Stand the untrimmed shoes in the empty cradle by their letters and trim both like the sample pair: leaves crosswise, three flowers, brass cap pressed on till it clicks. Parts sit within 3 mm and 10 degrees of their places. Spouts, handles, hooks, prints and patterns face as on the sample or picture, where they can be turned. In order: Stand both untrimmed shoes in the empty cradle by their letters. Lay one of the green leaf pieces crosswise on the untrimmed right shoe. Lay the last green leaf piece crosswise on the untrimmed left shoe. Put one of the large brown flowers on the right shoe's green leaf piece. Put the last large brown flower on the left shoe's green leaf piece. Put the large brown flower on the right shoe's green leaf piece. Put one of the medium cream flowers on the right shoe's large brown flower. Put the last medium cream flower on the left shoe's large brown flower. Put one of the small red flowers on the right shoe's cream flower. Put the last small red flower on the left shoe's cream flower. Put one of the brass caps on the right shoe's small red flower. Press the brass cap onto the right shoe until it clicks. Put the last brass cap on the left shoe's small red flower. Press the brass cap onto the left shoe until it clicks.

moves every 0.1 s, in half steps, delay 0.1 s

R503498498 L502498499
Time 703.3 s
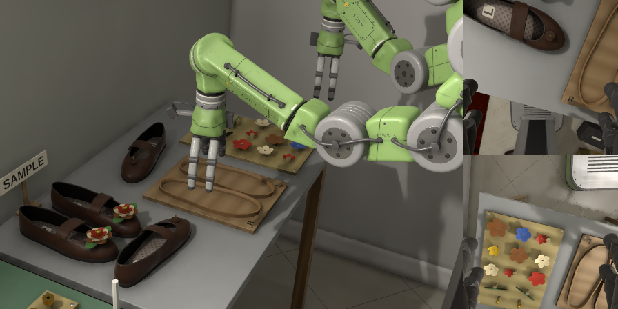C530 R572661624500600500484500401126t518426647i518574647m482574647r482426647e611625563 L498673529500600500516500599126t518574647i518426647m482426647r482574647e560626486

B503498498
B511492494
B522483489
R494504505 B532475483
L492506509 B539469479
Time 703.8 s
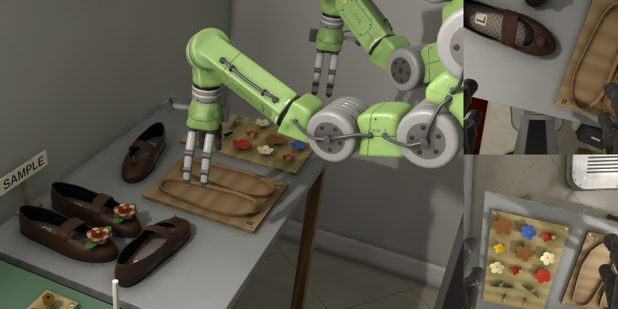C530 R570660630500600501481501402126t518426647i518574647m482574647r482426647e608624568 L494672537500600501519500598126t518574647i518426647m482426647r482574647e555626492

B545464476
L497502505 B548462475
B548462474
B544464476
B539468478
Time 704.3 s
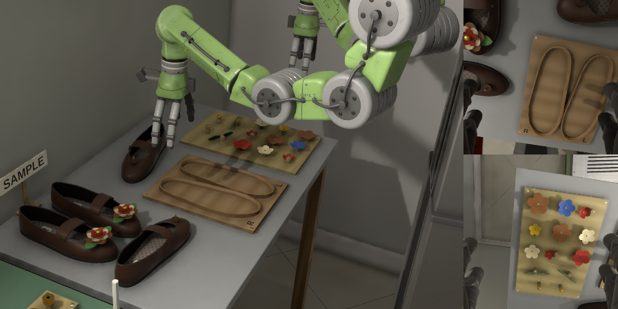C530 R560662658500600500473500404126t518426647i518574647m482574647r482426647e594625593 L476673572500600499527500596126t518574647i518426647m482426647r482574647e534626522

B532475482
B523482487
B513490493
hold
hold
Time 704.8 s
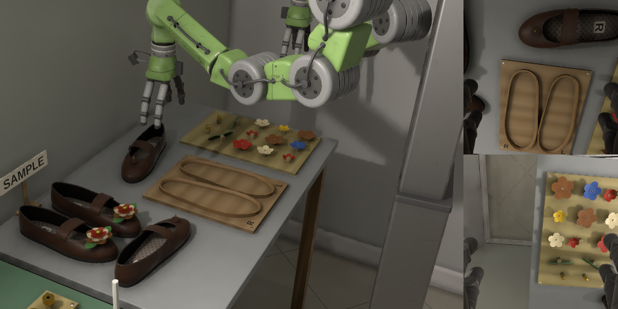C530 R557662677500600500468500405126t518426647i518574647m482574647r482426647e586624609 L468673596500600499533501595126t518574647i518426647m482426647r482574647e523626542

hold
hold
hold
hold
hold
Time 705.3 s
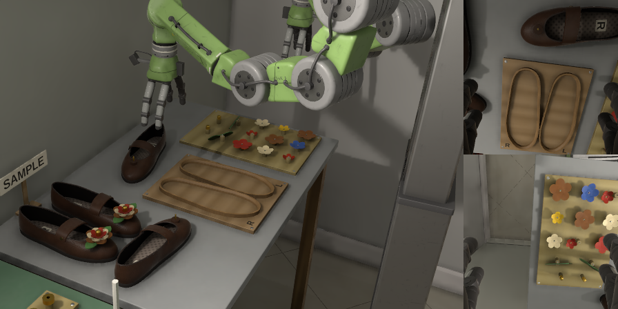C530 R557661676500600500468500405126t518426647i518574647m482574647r482426647e586624609 L468673594500600500532500595126t518574647i518426647m482426647r482574647e522626542

hold
hold
hold
R503502497 L501502496
R500516500e497516503 L500514500e497514503
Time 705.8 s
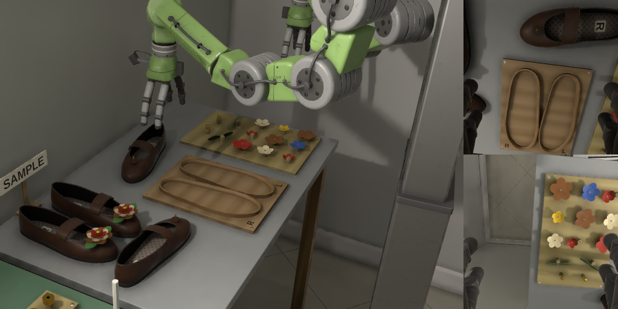C530 R557661676500600500468500405126t518426647i518574647m482574647r482426647e586624609 L468673595500600500533500595126t518574647i518426647m482426647r482574647e522626542

R500532500e499532501 L500532500e499532501
R499544499e500544500 L500546500e500542500
R500550497e500550500 L501550499e500546500
R503546497e500548500 L503544497e500546500
R504540496e500544500 L501540496e500544500
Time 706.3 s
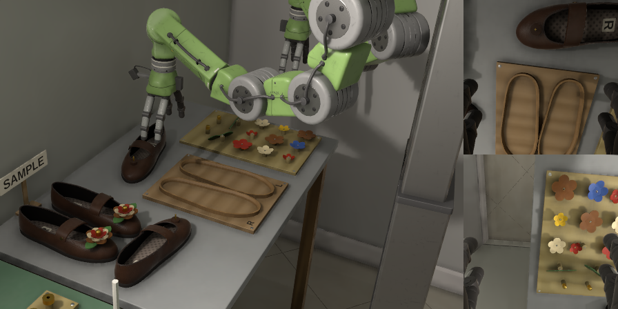C530 R557673676500600500468500405126t518426647i518574647m482574647r482426647e586634609 L468684595500600500533500595126t518574647i518426647m482426647r482574647e522634542

R503530497e499536501 L501532496e499538501
R501518499e497522503 L501518499e499526501
L501504499
hold
hold
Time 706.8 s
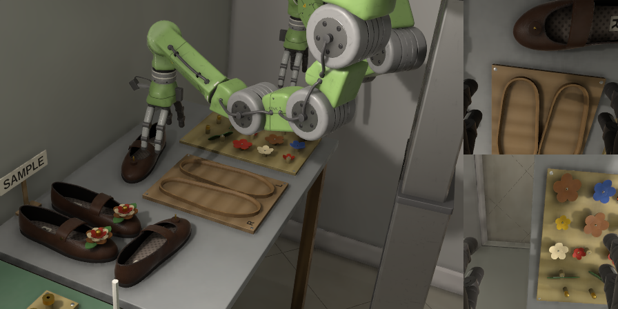C530 R557678676500600500468500405126t518426647i518574647m482574647r482426647e586641609 L468689595500600500533500595126t518574647i518426647m482426647r482574647e522643542

hold
hold
hold
Re500508503
R498498496t500502500i500498500m500498500r500502500 L501500496t500498500i500502500m500502500r500498500
R488500489500506500500t500508500i500492500m500492500r500508500 L501500484500494500500t500492500i500508500m500508500r500492500
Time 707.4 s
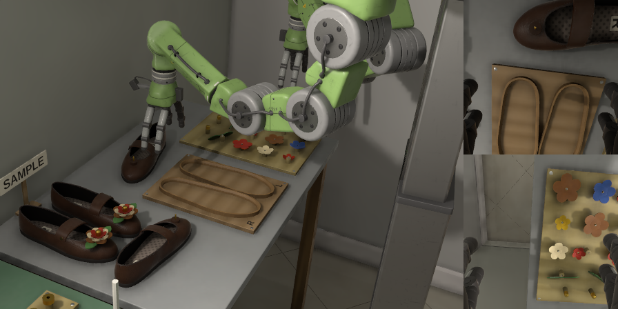C530 R557679676500600500468500405126t518426647i518574647m482574647r482426647e586642609 L468690595500600500533500595126t518574647i518426647m482426647r482574647e522643542

R474504481500512500500t500512500i500488500m500488500r500512500 L500500470500486500500t500488500i500512500m500512500r500488500
R449510470500520500500t500511500i500489500m500489500r500511500 L502504450500476500500t500489500i500511500m500511500r500489500
R429512460500530500500t500508499i500489499m500489499r500511499e490514499 L500502435500470500500t500491500i500511500m500511500r500489500
R418514453500534500500t500506500i500489500m500489500r500511500e489508498 L499504426500468500500t500494500i500511500m500511500r500489500
R413516451501536501500t500505500i500491500m500491500r500509500e486506501 L499504426500466500500t500496500i500510500m500510500r500490500
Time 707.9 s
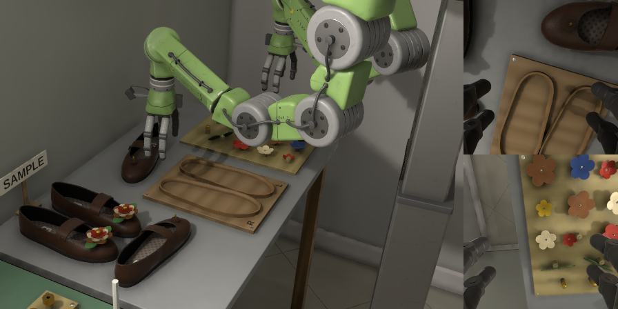C530 R544681669501600500450500413101t518441647i518558647m482558647r482442647e585645609 L468690583500600500514500599101t518559647i518441647m482441647r482559647e525646536

R413518451501536501500t500506500i500495500m500495500r500505500e480506504 L501504428500466500500t500495500i500504500m500504500r500496500
R413516451499536501500t500505500i500500499m500500499r500500499e475504507 L501504428499466499500t500494500i500503500m500503500r500497500
R413516451499538501500t500503501i500488500m500488500r500512500e471502509 L501504428499466499500t500497501i500511500m500511500r500489500
R413518451500538503500t500498500i500499500m500499500r500501500e464506510 L501506428499464499500t500502500i500501500m500501500r500499500
R411516449500538503500t500502500 L501506428500464500500t500498500
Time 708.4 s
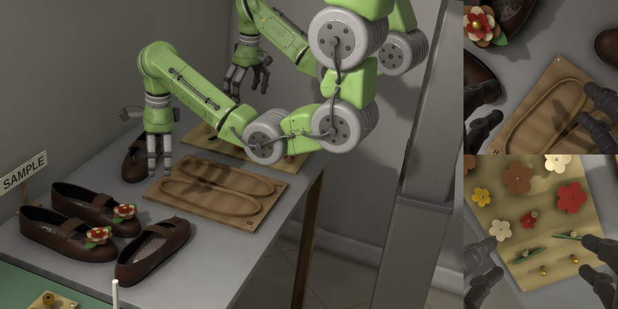C530 R519686656501600500424501435084t518447647i518547647m482547647r482452647e578645610 L468691563500600500481500598083t518552647i518453647m482453647r482547647e530650525

R411516449500536503500 L501504428499466501500
R411516452500536503500 L499504429497466500500
R411516452500538503500 L501508431499466499500
R411516452500538503500 L502508429500466500500
R411516452500536503500 L501508428500466500500
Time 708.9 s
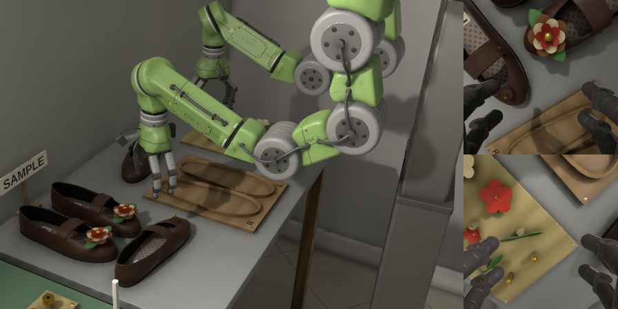C530 R495691642501600501406501466085t518449647i518550647m482550647r482450647e564650613 L467693544500600501449500586085t518550647i518449647m482449647r482551647e535653517

R411516452500536503500 L501510428499466499500
R411516452500538503500 L499512429499466499500
R411516452499538504500 L501512431497466500500
R413516453499536504500 L501514431499466501500
R416514456500534503500 L502514432500466500500
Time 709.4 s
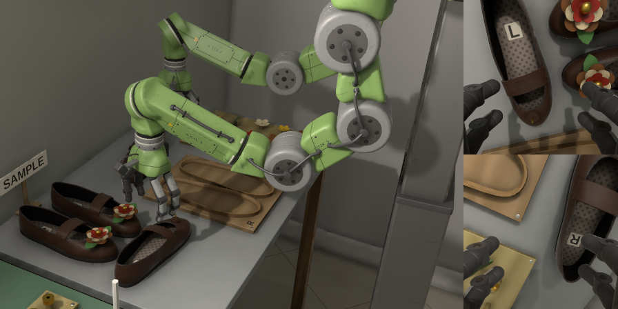C530 R470696629501600500400501500085t518449647i518550647m482550647r482450647e545650612 L467696524500600500424500565085t518550647i518449647m482449647r482551647e539656512

R423512460500532503500 L502514435499468499500
R442510469500526503500 L502512448497474500500
R462506479500518503500 L501508463499482501500
R483502492 L502502483
R497498500 L503498497500498500500
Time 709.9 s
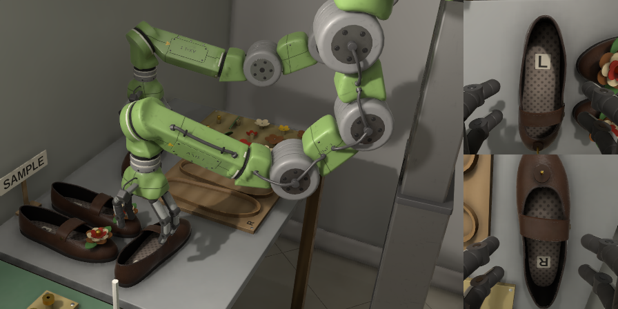C530 R454699620501600501403501523085t518449647i518550647m482550647r482450647e530643610 L467700511500600500411500546085t518550647i518449647m482449647r482551647e541659508

R503498503499500501500
hold
hold
hold
hold
R504498501 L504498501
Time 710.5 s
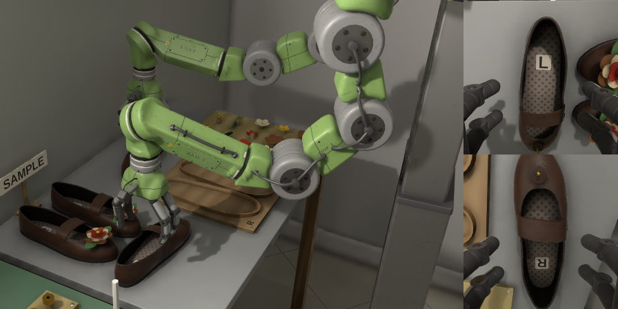C530 R453699620500600500403500524085t518449647i518550647m482550647r482450647e530643610 L467700510500600500411500545085t518550647i518449647m482449647r482551647e541659508

hold
hold
hold
R501510501500502500500 L505508510
R501526501 L509520519
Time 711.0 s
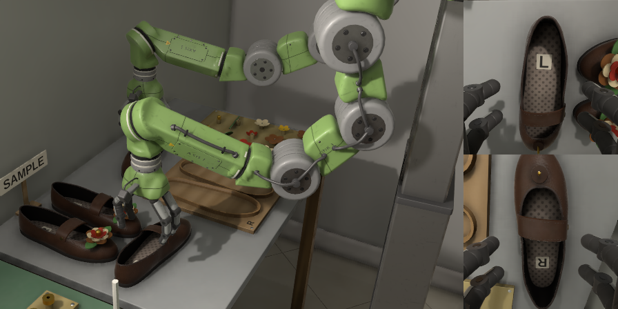C530 R453699620500600500403500524085t518449647i518550647m482550647r482450647e530643610 L467700510500600500411500545085t518550647i518449647m482449647r482551647e541659508

R501542501499502501500 L510536525499502499500
R501550501499502501500 L510548525
R501550501500502500500 L508552515
R501544501 L503548506
R503534500 L503538500
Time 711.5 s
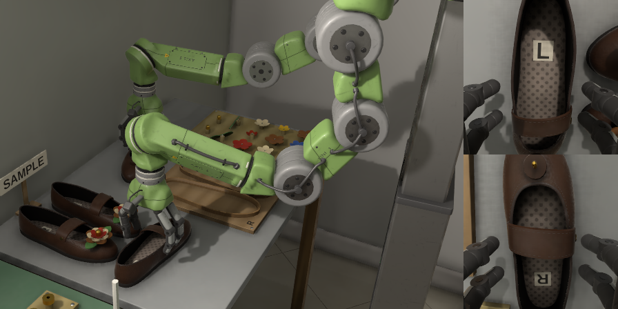C530 R453712621501600500403501526085t518449647i518550647m482550647r482450647e529645610 L469712516501600500411501546085t518550647i518449647m482449647r482551647e544663509

R503524500 L503526500
L503512500500500503500
R503500500
hold
Rt500502500i500497500m500497500r500503500 Lt500498500i500502500m500502500r500498500
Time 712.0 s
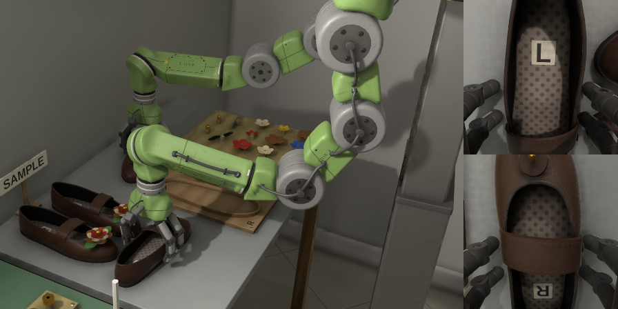C530 R453717621500600500403500526085t518449647i518550647m482550647r482450647e529645610 L469717516500600500411500546085t518550647i518449647m482449647r482551647e545665509

Rt500508500i500492500m500492500r500508500 Lt500492500i500508500m500508500r500492500
Rt500511500i500488500m500488500r500512500 Lt500489500i500511500m500511500r500489500
Rt500510500i500488500m500488500r500512500 Lt500490500i500511500m500511500r500489500
Rt500497500i500499500m500499500r500501500 Li500511500m500506500r500501500
Rt500502500i500492500m500494500r500505500 Lt500505500i500503500r500496500
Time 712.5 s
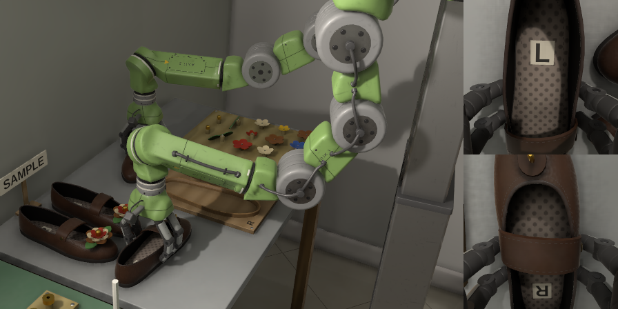C530 R453717621500600500403500526073t518456647i518545647m482542647r482459647e529645610 L469717516500600500411500546066t518541647i518459647m482456647r482544647e545665509

Rt500508499i500485498m500487498r500513498 Lt500499499i500509499m500513499r500488499
Rt500512498i500480497m500482497r500518497 Lt500493498i500515497m500519497r500479497
Rt500511499 Lt500490499i500517497m500519497r500479497
Lt500492499
Ri500484498
Rm500487498
hold
Li500512498
